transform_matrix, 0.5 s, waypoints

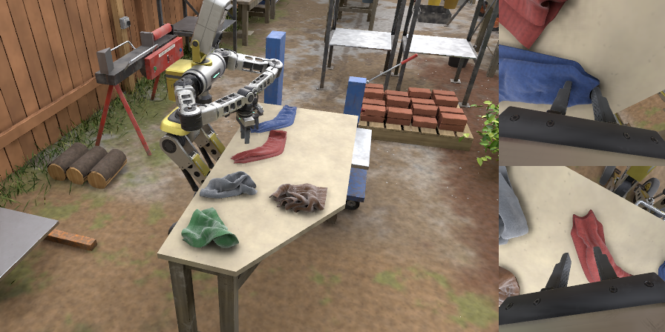R 337 -226 880, 0 0 -100, -62 78 0, 40. L 285 68 775, 8 6 -100, -77 -63 -10, 35. Base. Camera 831 -1738 1803, -25 79 -56, 95 30 1
right matrix: -0.784 -0.620 0.002 0.337 -0.620 0.784 -0.003 -0.226 0.000 -0.004 -1.000 0.880; gripper: 0.040
left matrix: 0.634 -0.769 0.078 0.285 -0.773 -0.631 0.062 0.068 0.001 -0.099 -0.995 0.775; gripper: 0.035
base: 0.000 0.000 0.000

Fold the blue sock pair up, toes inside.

right matrix: -0.784 -0.620 0.002 0.337 -0.620 0.784 -0.003 -0.226 0.000 -0.003 -1.000 0.880
left matrix: 0.634 -0.769 0.078 0.291 -0.773 -0.631 0.068 0.073 -0.003 -0.103 -0.995 0.772; gripper: 0.024
